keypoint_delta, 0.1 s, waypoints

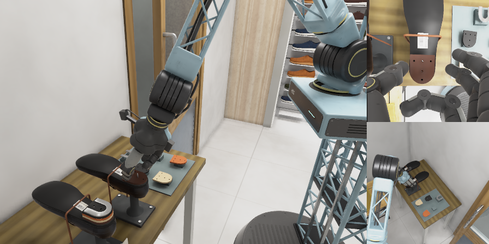R -123 462 635, -36 91 23, 44 -5 90, 67, tips 0 -47 176, 30 51 178, 0 43 178, -30 -25 119. Camera 648, 1 45 89, 100 -3 0

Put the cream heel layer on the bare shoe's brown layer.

R524485555502499504499501495t500500500i500500500m500500500r500500500
